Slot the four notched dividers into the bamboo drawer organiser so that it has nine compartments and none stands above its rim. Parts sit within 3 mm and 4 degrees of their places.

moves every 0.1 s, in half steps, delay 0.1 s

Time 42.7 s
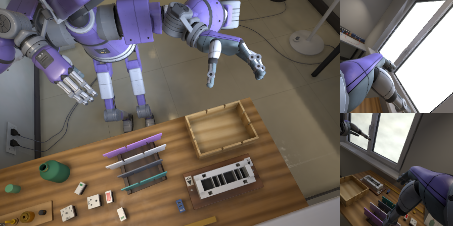C563 R431626335539592494553472420096t515488623i521606624m504606625r487607622e336621329 L531603321515523404402513488096t515512623i521394624m504394625r487393622e543634411

hold
B497503500
B489510500
B481518500
B476523500
B476522500
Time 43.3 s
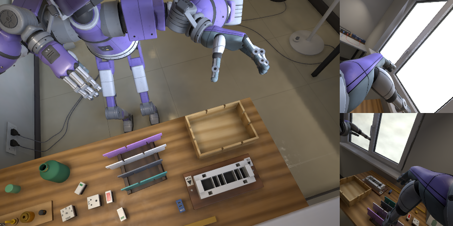C563 R435626341539592495553472420096t515488623i521606624m504606625r487607622e340621334 L535603327515523404402513487096t515512623i521394624m504394625r487393622e546633415

B482517500
hold
hold
hold
hold
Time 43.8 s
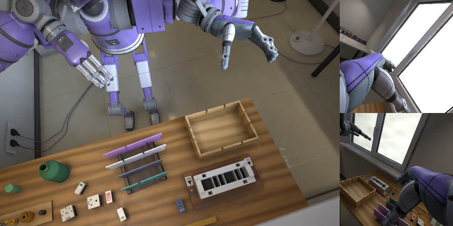C563 R441626348539592494553472420096t515488623i521606624m504606625r487607622e346621342 L540603333515523404402513488096t515512623i521394624m504394625r487393622e552634423

hold
hold
hold
hold
hold
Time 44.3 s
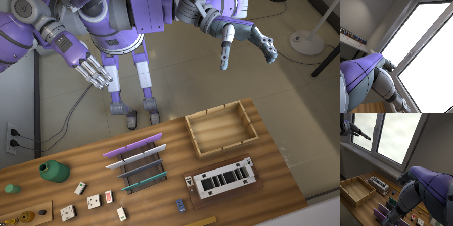C563 R441626348539592494553472420096t515488623i521606624m504606625r487607622e346621341 L540603334515523404402513487096t515512623i521394624m504394625r487393622e552634423

hold
Lr500502500
Li501500500m501500500r500520501
Li502500500m502500500r501551487
Li502500500r502562457
Lr502541448
Lr502514463
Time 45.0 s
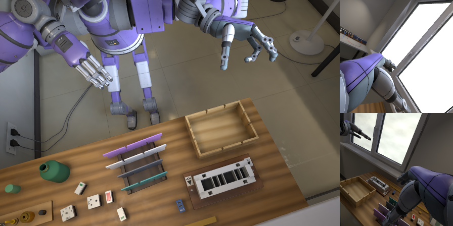C563 R441626348539592494553472420096t515488623i521606624m504606625r487607622e346621341 L541603334515523404402513487096t515512623i523395624m506394625r489455594e552634423

Lr501501484
Lr500500494
R500498500 Lt500497501i500506501m500503500
R503486497502500493500 L503506497504500499500t500492501i500511501m500508500
R509470495504500483500 L503512495509502498500t500488501i501514501m500512500
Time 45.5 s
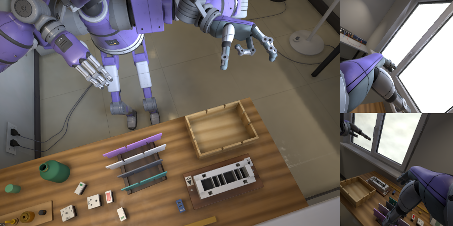C563 R441625348540592495553472420096t515488623i521606624m504606625r487607622e346621341 L541603334515523404402513488096t515511623i523399625m506396625r490460566e552634423

R512444492507500472500 L502510496507502499500t500488500i501512500m500512500
R515422489510500464500 Lt500489500i500511500m500512500
R511410488514500458500 Lt500488500i500511500m500512500
R505410488512500457500 Lt500486500i500512500m500512500
R495408486512500457500 Lt500488500i500512500m501512500
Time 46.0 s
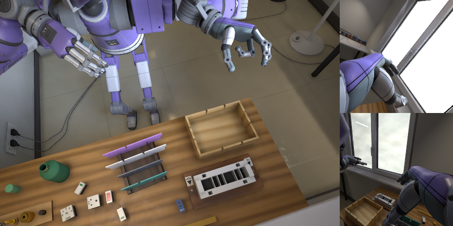C563 R445606346565576502544465417096t515488623i521606624m504606625r487607622e345622342 L541605333515527405402514489059t515491624i524418626m506415625r490460566e552634423

R489412485514500458500 Lt500489500i500505500m501512500
R488432487510500467500 Lt500492500i500505500m500505500
R491454490506500476500 Lt500498500m500505500
R496480496 Lt500497500
R499496499 Lt500497499i500503499m500503499r500500499
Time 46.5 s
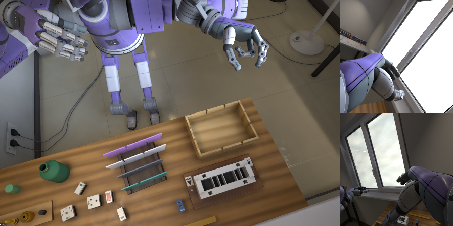C563 R443588343584553508533461414096t515488623i521606624m504606625r487607622e343625342 L541605333515527405402515489035t515479624i524429626m506428625r490460566e552634423

Lt500499500i500501500m500501500r501500500
R500500500 Lt500499500
Li500499500
L500502500
L503506497504500499500r499500500
L504514496510502499500
L505520493516502499500
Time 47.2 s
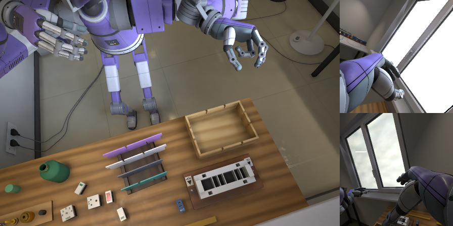C563 R443587343584553508532461414096t515488623i521606624m504606625r487607622e343625342 L541605333515528405402515489032t515476624i524430625m506430625r490460566e552634423

L508528491520504498500
L508534488523506496500e500518494
L508542488529508496500e500522492
L506550486533510495500e499520490
L505556485536514495500e498516491
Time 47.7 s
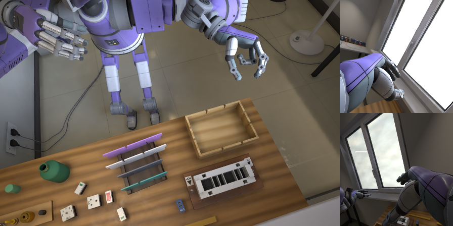C563 R443587343584553508533461414096t515488623i521606624m504606625r487607622e343625342 L543614330511546412402519497032t515476624i524430625m506430625r490460566e552637422

L504560483541518495500e499518490
L501568483544522495500e497522484
L494570484544526493500e495524480
L488576484547532493500e497524481
L484578485548538494500e495524480
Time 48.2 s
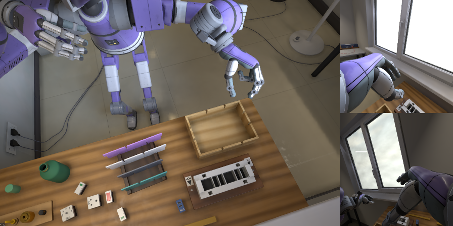C563 R443587343584553508533461414096t515488623i521606624m504606625r487607622e343625342 L543633327501576435405521523032t515476624i524430625m506430625r490460566e552643418

L478578487548544494500e494526478
L474576489547550493500e493526474
L468578491544556493500e490528471
L461576492543562494500e490526471
L455572492541568495500e489522467
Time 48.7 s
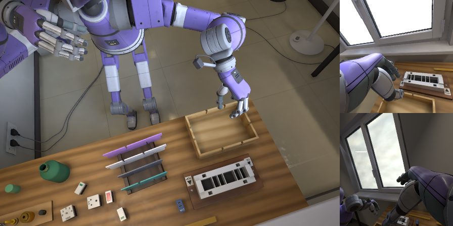C563 R443587343584553508533461414096t515488623i521606624m504606625r487607622e343625342 L536655325487597477426506567032t515476624i524430625m506430625r490460566e550650412

L452566492536574495500
L449562494531580496500
L446556494526582499500
L442552493523588501500e484516458
R500500500501500499500 L442546493517588504500e484510458
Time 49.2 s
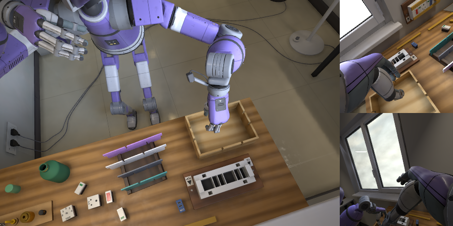C563 R443587343584553508532461414096t515488623i521606624m504606625r487607622e343625342 L522673325491598519487480597032t515476624i524430625m507430625r490460566e546656402

L442540493510588505500e481510458
L441536491505590506500e478510455
L441532488501592510500e477506453
L443526487497590511500e477502456
L443522487491586514500e475502458
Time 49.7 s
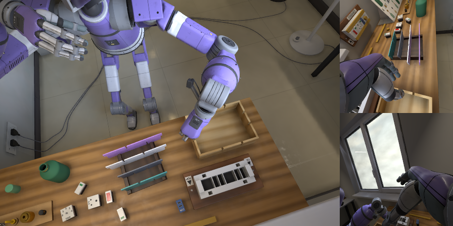C563 R443587343585553508532461414096t515488623i521606624m504606625r487607622e343625342 L507684323508595529564473572032t515476624i524430625m506430625r490460566e541659389

L443520484488584516500e475498458
L441518483486582518500e474494456
L443512481483578520500e474490456
L443510481480574520500e474490459
L446506481479570522500e474488462
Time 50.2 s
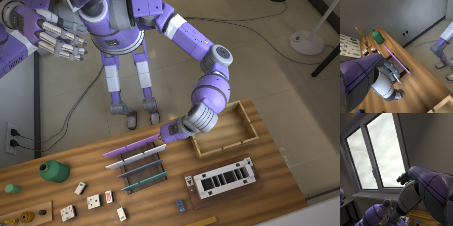C563 R443587343585553508532461414096t515488623i521606624m504606625r487607622e343625342 L491689318509599510599491506032t515476624i524430625m506430625r490460566e534658377

L449504482478564523500e474488465
L450502480478560523500e475486469
L451500482478556523500e474482465
L453498483478552523500e476482470
L457496485478546523500e476484470
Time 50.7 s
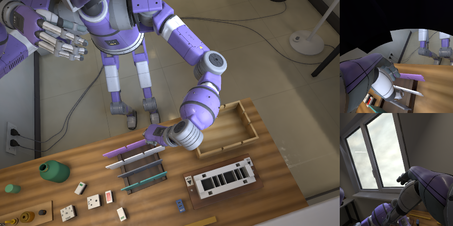C563 R443587343585553508532461414096t515488623i521606624m504606625r487607622e343625342 L476690312488599490586506449032t515476624i524430625m506430625r490460566e526654367

L461494484479542522500e477484475
L463494485479540522500e479482476
L467494487482534519500e480484480
L471492488482530516500e482484483
L474492489482526516500e485486486
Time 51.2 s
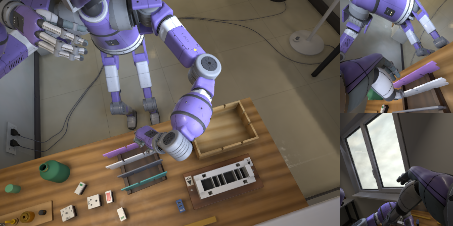C563 R443587343585553508532461414096t515488623i521606624m504606625r487607622e343625342 L464688307463591481558507419032t515476624i524430625m506430625r490460566e520649361

L477492489484522515500e486488488
L479494492487520512500e486488488
L485494492490516509500e489490491
L488494495491512508500e492490491
L492496497493510507500
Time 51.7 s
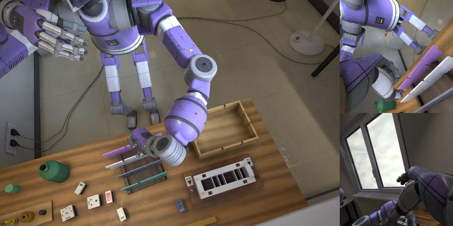C563 R443587343585553508532461414096t515488623i521606624m504606625r487607622e343625342 L458686305448582479540501408032t515476624i524430625m506430625r490460566e516646357

L495496497496506504500
L496500498499502501500
hold
L500500500
hold
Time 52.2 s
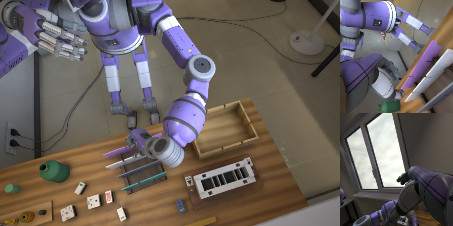C563 R443587343585553508532461414096t515488623i521606624m504606625r487607622e343625342 L456685304444580478535499406032t515476624i524430625m506430625r490460566e515645357

hold
L500516500t500496500i500504500m500505500
L499534499t500495500
L497552497i500504500m500505500
L500564497t500496500i500504500m500505500
L501568499t500496500i500504500m500505500e490526501
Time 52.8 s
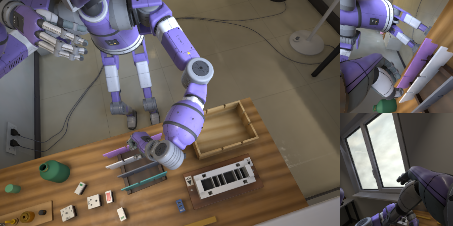C563 R443587343585553508532461414096t515488623i521606624m504606625r487607622e343625342 L456693303444580478535499406022t515472624i524434625m506435625r490460566e514648357

L500564500500500500500t500496500i500504500m500505500e489522499
L500554500t500496500i500504500m500505500e487520498
L500538500t500496500i500504500m500505500e490516498
L500526500500500500500t500496500i500505500m500506500
L500512500t500496500i500505500m500506500
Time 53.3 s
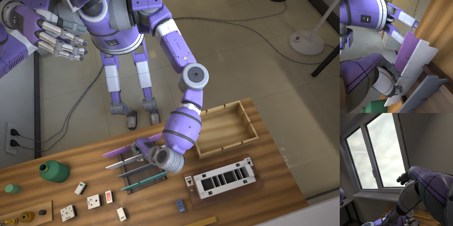C563 R443587343585553508532461414096t515488623i521606624m504606625r487607622e343625342 L456707303444580479535500406009t515466624i524440625m506443626r490460566e511655356

Lt500496500i500505500m500505500
Lt500496500i500505500
Lt500501500i500505500m500501499
Lt500496498i499501499m499503498
Lt500493498i499501499m499504498r500500497
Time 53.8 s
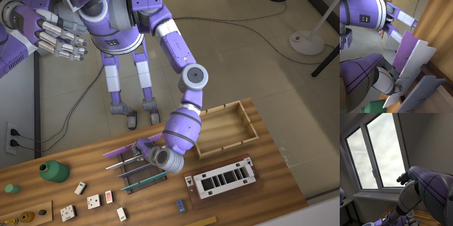C563 R443587343585553508532461414096t515488623i521606624m504606625r487607622e343625342 L456708303444580479535500406002t515464625i524447626m507448626r490460566e511655357

Lt500492498
Lr500500497
L500488500r500500497
L500474500
L500456500r500499498
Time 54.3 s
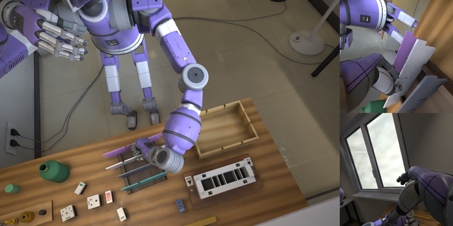C563 R443587343585553508532461414096t515488623i521606624m504606625r487607622e343625342 L456707303444580479535500406001t515463624i524446625m506448626r490460562e511655357

L500442500
L501430499
L501430501t500495498i499503498r500499498e513462496
L505438503500494500500
L515450508500484500500
